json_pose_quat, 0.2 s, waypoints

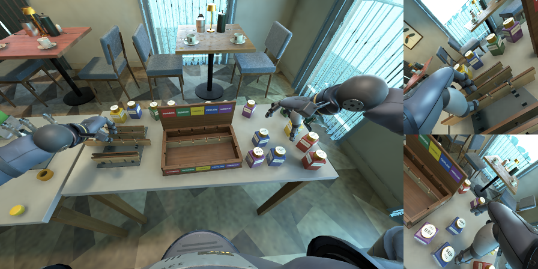R 451 -302 174, 0 0 -100, 96 29 0, 96, tips 15 -11 123, 23 106 124, 6 106 125, -10 40 66, -21 39 59. L 537 323 79, 22 -2 -98, -97 7 -22, 19, tips 15 -30 124, 24 -64 126, 7 -64 125, -10 -40 66, -21 -40 59. Base. Head -5 51. Camera 126 -7 552, 63 -5 -78, -9 -100 0
{"right": {"position": [0.451, -0.302, 0.174], "rotation": [0.000, -0.597, -0.802, 0.000], "gripper": 0.096, "thumb": [0.015, -0.011, 0.123], "index": [0.023, 0.106, 0.124], "middle": [0.006, 0.106, 0.125], "ring": [-0.010, 0.040, 0.066], "little": [-0.021, 0.039, 0.059]}, "left": {"position": [0.537, 0.323, 0.079], "rotation": [0.075, -0.676, 0.728, -0.083], "gripper": 0.019, "thumb": [0.015, -0.030, 0.124], "index": [0.024, -0.064, 0.126], "middle": [0.007, -0.064, 0.125], "ring": [-0.010, -0.040, 0.066], "little": [-0.021, -0.040, 0.059]}, "base": [0.000, 0.000, 0.000], "head": [-0.086, 0.887]}

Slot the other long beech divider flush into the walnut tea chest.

{"right": {"thumb": [0.015, -0.012, 0.123], "middle": [0.006, 0.105, 0.125], "ring": [-0.010, 0.040, 0.067]}, "left": {"position": [0.537, 0.322, 0.063]}, "head": [-0.084, 0.885]}
